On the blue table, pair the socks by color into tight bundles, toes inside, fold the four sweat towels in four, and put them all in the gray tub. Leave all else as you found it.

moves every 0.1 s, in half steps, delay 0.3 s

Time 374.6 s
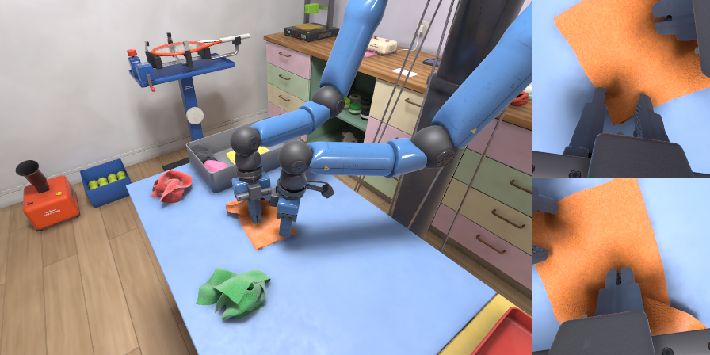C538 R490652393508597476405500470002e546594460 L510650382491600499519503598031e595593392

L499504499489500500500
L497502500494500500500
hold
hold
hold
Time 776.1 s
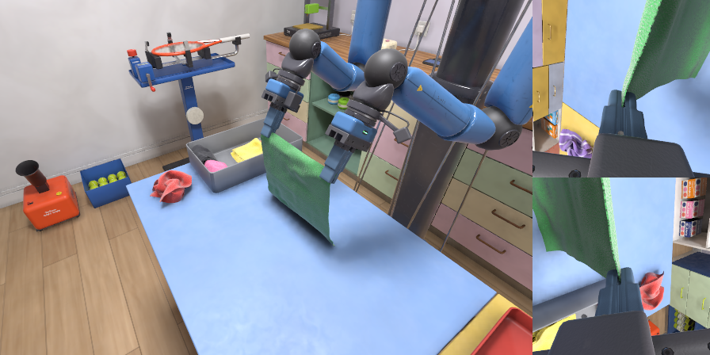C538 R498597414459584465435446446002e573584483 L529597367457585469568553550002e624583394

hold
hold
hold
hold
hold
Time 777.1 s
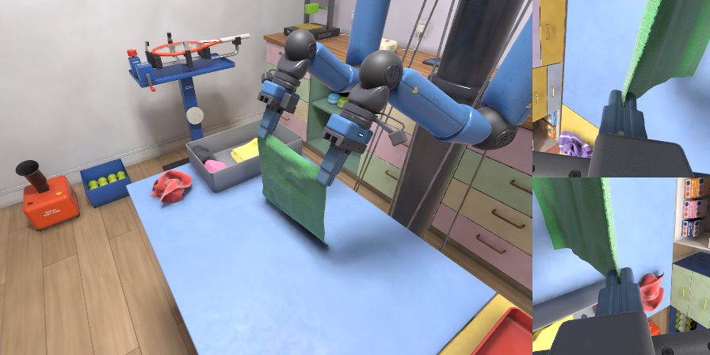C538 R496598413460585467434448445002e571584481 L527598366459586469569552550002e622583394

R474532484504498493500 L474532484506500494500
R474532484506498494500 L474530484504500493500
R474530484506500494500 L474530484503500494500
R474530484506500494500 L476532482504500496500
R473532482504500496500 L476532482504500496500
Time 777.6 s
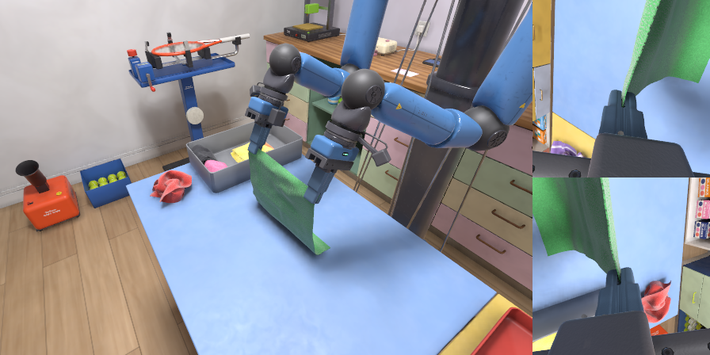C538 R488608407466589471432455442002e564583475 L520608361464590473572545553002e615582392

R471534481504500496500 L473534482503500494500
R471534481504500496500 L471534481503500494500
R473534482504500496500 L471534481504500496500
R473534482504500496500 L473534482504500496500
R476532482 L476530485504500496500
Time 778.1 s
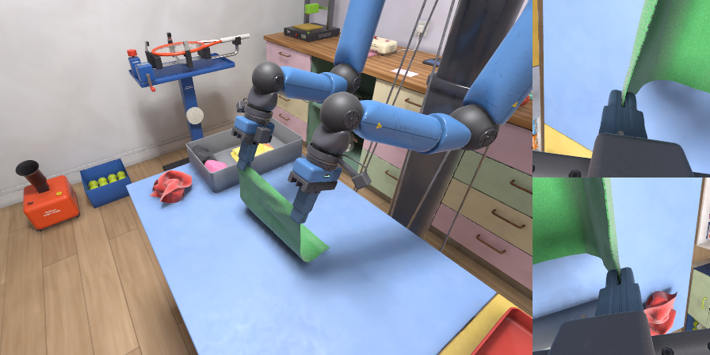C538 R481616403470592474430461441002e556581468 L513616356468592476574540554002e606579389

R478528485503500497500 L478526485503500497500
R481522488503500497500 L483522486503500497500
R486516492503500497500 L487518490
R493508496 L491510495501500499500
R499502499
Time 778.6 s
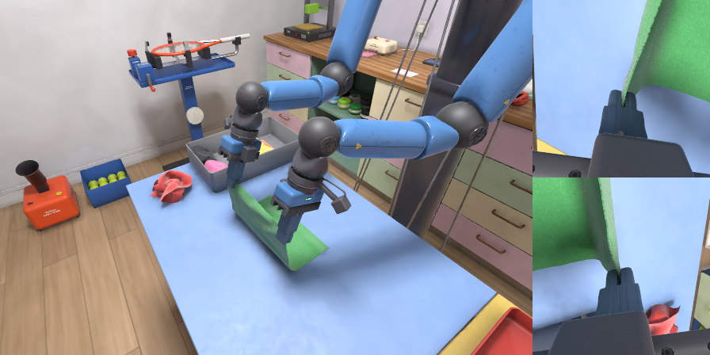C538 R474625398473594478428465440002e549577463 L506625351472594479576535555002e598576385

L501498501
hold
hold
hold
R509504505497500503500 L509504505497500503500
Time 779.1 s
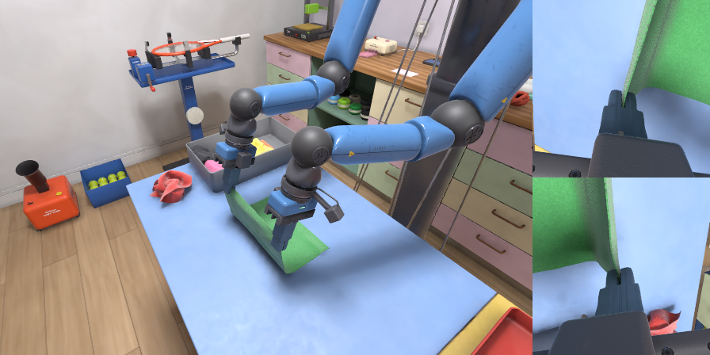C538 R473627397474594478428466439002e548577462 L504627350473594480576534555002e597575384

R517506511496500504500 L519508512494500506500
R526508514493498507500 L529508519495500509500
R529508516492498509500 L533508521495498509500
R531512519492498509500 L534512519493498510500
R530514518492498509500 L531516519492498511500
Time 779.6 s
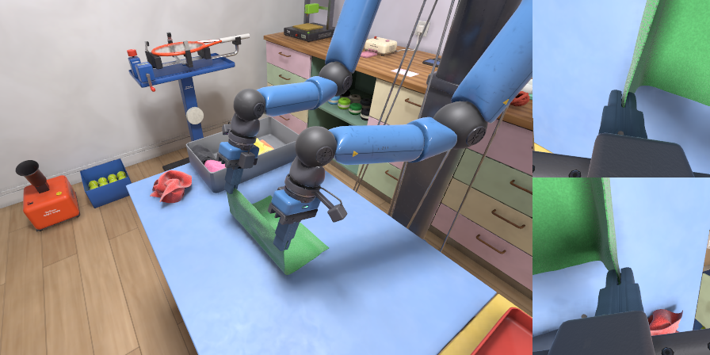C538 R475628398472593476429463440002e553579466 L507628352470593478575537554002e603578387

R529518519492500511500 L530518521492498511500
R529520519492500511500 L530520521492500511500
R530524521489498512500 L532524522490500513500
R530526521488498513500 L533526521490498513500
R530526521489498512500 L533526521490498513500
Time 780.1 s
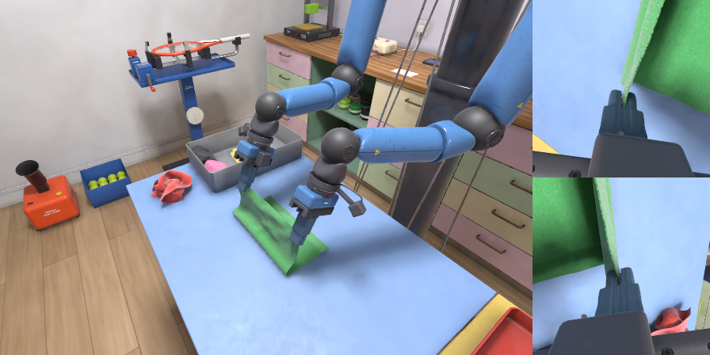C538 R483632404463587468434451443002e566583477 L516632358461587471570549552002e619582392

R529526519492498511500 L529526519490498513500
R526528516492500511500 L526528519492500511500
R523530517490500510500 L526530516493500510500
R522530515492500509500 L523530514493500510500
R520528514492500509500 L521528512493500507500
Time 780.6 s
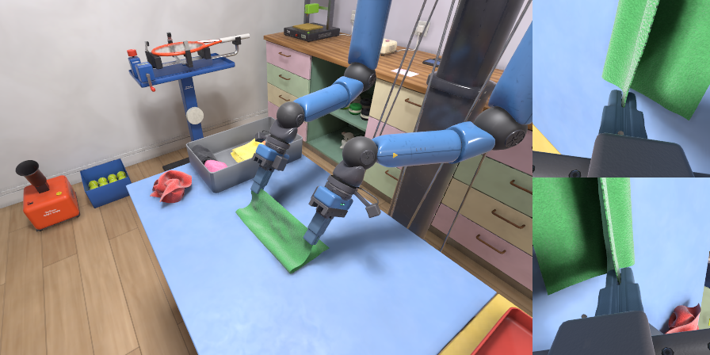C538 R492640409454579459441438448002e578584487 L525641364451578462562562548002e633584396

R517524511493500507500 L519524512494500506500
R514520511496500504500 L514520511496500507500
R507510507 L509510505
R503502503499500501500
hold
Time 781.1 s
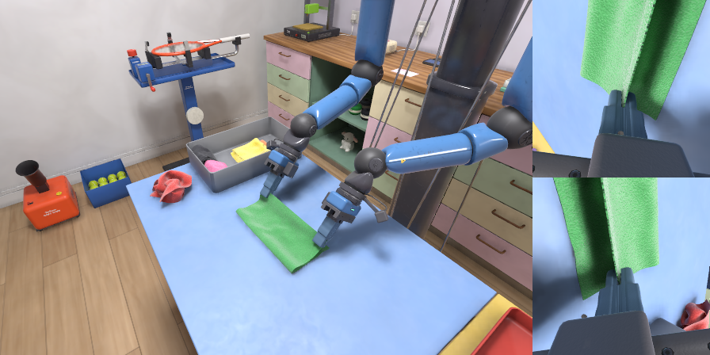C538 R497647413449573454446431452002e584583493 L530647367446573458558569544002e640584396

hold
hold
hold
R499502499 L500502500
R499506499500500503500 L500504500497500500500
R499506499 L500504500
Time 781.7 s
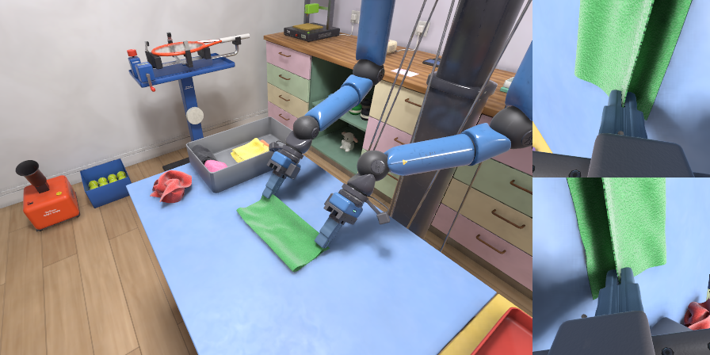C538 R498648413448572453446430452002e584583493 L531648368445572458557570544002e640584396

R499506501500500503500 L500504500499498501500
hold
R501500501499500501500 L501500501499500501500
hold
L500500500
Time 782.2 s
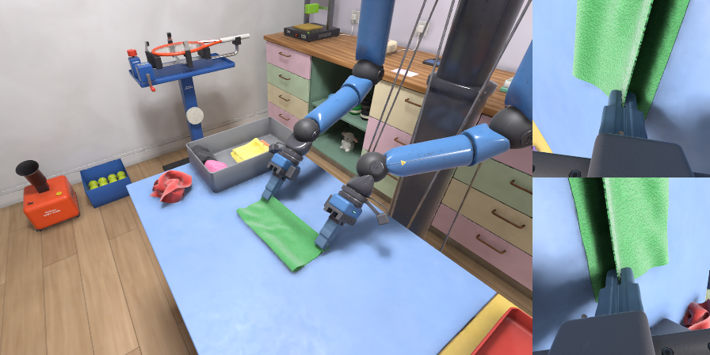C538 R497650413447571453448429452002e584583493 L531649368445571456556571543002e640584396

R500498500500500500512 L500500500500500500512
hold
hold
R500500500
hold
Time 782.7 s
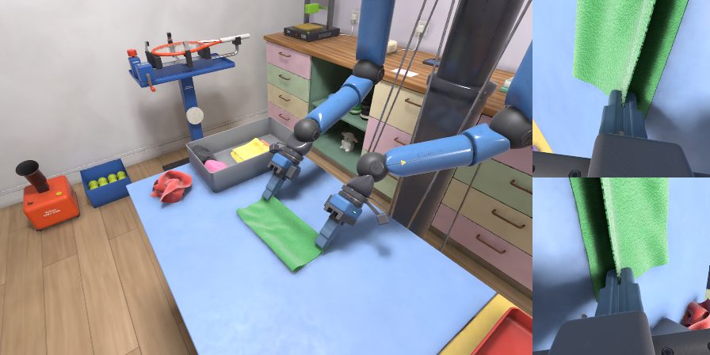C538 R497649413447571453448429453013e584583493 L531650368445571456556571543003e640584396

hold
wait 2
R499496513 L513496496
R499490527 L525490491
R502486535 L532486489501500501500
R505482538 L534482488
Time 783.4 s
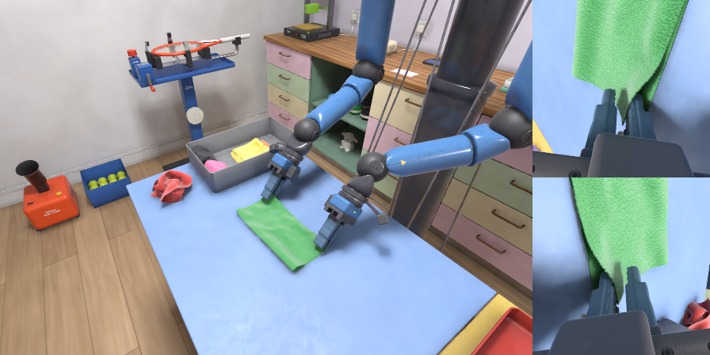C538 R497649414447571453448429453014e585583494 L531649368445571456556571543014e641584396

R508474532500500497500 L532476489501500499500
R510468524501500496500 L530468490503500497500
R510460518504500496500 L524460490504500496500
R510458515506500494504 L522456491506500494503
R506462508504504493500 L521460490507496496500
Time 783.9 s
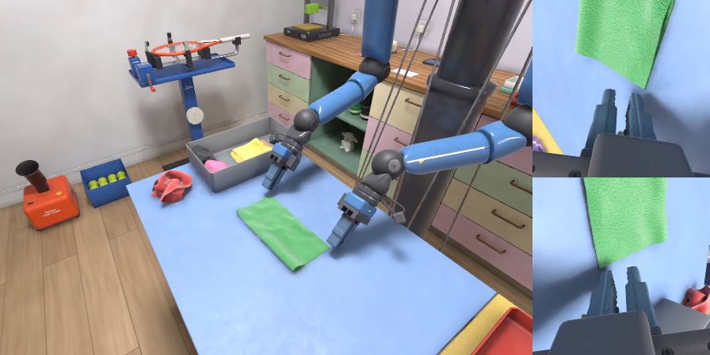C538 R498644423448571453447430453014e591582497 L540644365445571457556570544014e651583397

R501468501501510490509 L517466488507492498504
R500472497498516487500 L514470488509490503500
R500476494497518486510 L514472488510490504500
R500478494498520484500 L515474487511488503500
R500476494498522482504 L514474488511488503504
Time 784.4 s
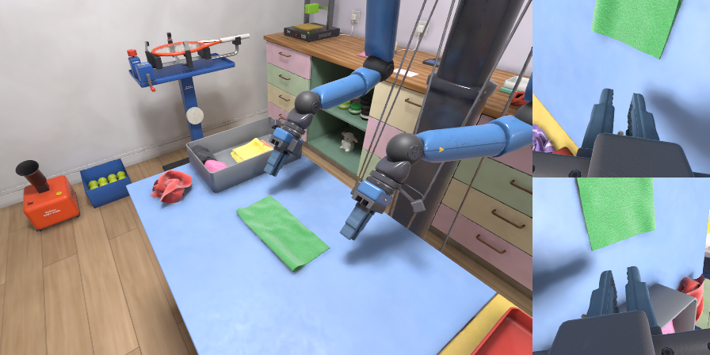C538 R500633425452577458437436455023e592582498 L546633362448576460556565552018e655582399

R500478494497524480500 L514476488513486504500
R501480493498526479505 L512478487513486504500
R501482493498526479500 L511478488513486504500
R498482493497526480504 L511478488513486504504
R500484494497524480500 L510480490513488504500
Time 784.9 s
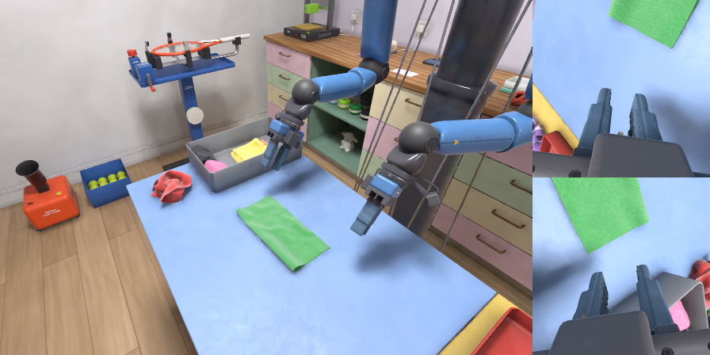C538 R501627424458584467419448472037e586583495 L550626358450578463546560565022e656582402

R501484493500524480505 L511482491511488503500
R501486493500522483500 L510484493511488503500
R501488496498518484504 L507486493510490501504
R500490497497516486500 L507488493507492501500
R500492497498512490500 L506490494506494503500
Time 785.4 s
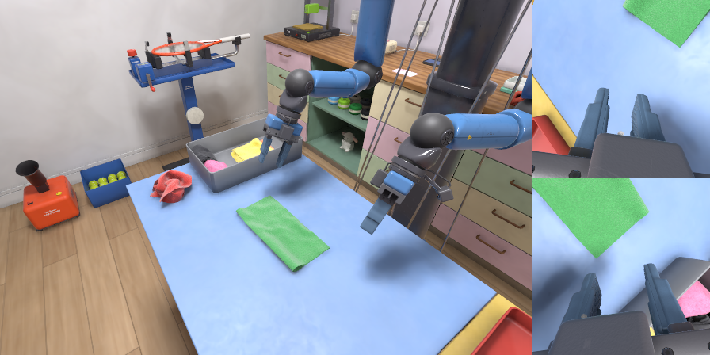C538 R501622422466591474407464494046e579584489 L553620356452581467535553577026e656582404

R501496499500506494500 L503494497504496501500
hold
R500498500
hold
hold
